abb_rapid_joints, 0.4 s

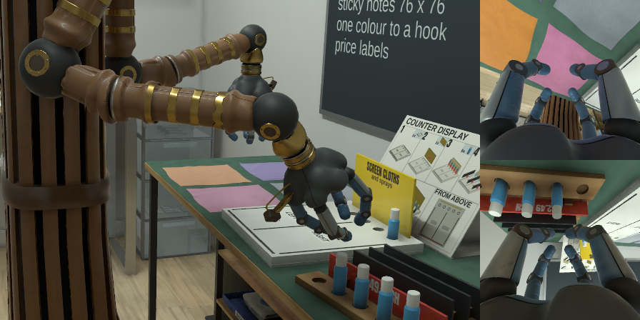R joints 9 -34 26 119 46 -62 -100, 381 -408 156, 63 16 -76, 36 81 46, 36, tips 0 -28 179, 27 1 179, 0 28 179, -28 0 179. L joints 9 -6 4 114 0 -108 152, 470 330 178, 0 0 -100, 97 -26 0, 60, tips 0 40 179, 40 0 179, 0 -40 179, -40 0 179. Torso joints 642. Base. Camera -239 -1459 548, 35 91 -23, 94 -35 4
T_ROB_R: MoveAbsJ [9.4,-33.8,26.4,118.7,46.4,-61.7,-100.0], vmax, fine, tool0;
T_ROB_R: g_MoveTo 35.9;
T_ROB_R: Set_thumb [0.0,-27.8,178.6];
T_ROB_R: Set_index [27.5,0.6,179.1];
T_ROB_R: Set_middle [-0.2,27.7,179.3];
T_ROB_R: Set_ring [-27.7,0.3,178.6];
T_ROB_L: MoveAbsJ [8.7,-6.2,3.9,114.5,0.4,-108.1,152.4], vmax, fine, tool0;
T_ROB_L: g_MoveTo 60.0;
T_ROB_L: Set_thumb [0.0,39.8,178.8];
T_ROB_L: Set_index [39.5,0.0,178.8];
T_ROB_L: Set_middle [0.0,-39.8,178.8];
T_ROB_L: Set_ring [-39.5,0.0,178.8];
Set_torso [642.3];
Set_base [0.0,0.0,0.0];

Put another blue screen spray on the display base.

T_ROB_R: MoveAbsJ [8.4,-33.4,27.5,113.6,48.9,-59.1,-104.4], vmax, fine, tool0;
T_ROB_R: g_MoveTo 36.1;
T_ROB_R: Set_thumb [0.0,-27.9,178.6];
T_ROB_R: Set_index [27.0,0.6,179.0];
T_ROB_R: Set_middle [-0.2,27.8,179.2];
T_ROB_R: Set_ring [-27.8,0.4,178.5];
T_ROB_L: MoveAbsJ [8.7,-6.2,3.9,114.4,0.4,-108.1,152.5], vmax, fine, tool0;
T_ROB_L: g_MoveTo 60.3;
T_ROB_L: Set_index [39.9,0.0,179.0];
T_ROB_L: Set_middle [0.0,-40.1,179.0];
T_ROB_L: Set_ring [-39.9,0.0,179.0];
Set_base [0.0,0.1,0.0];
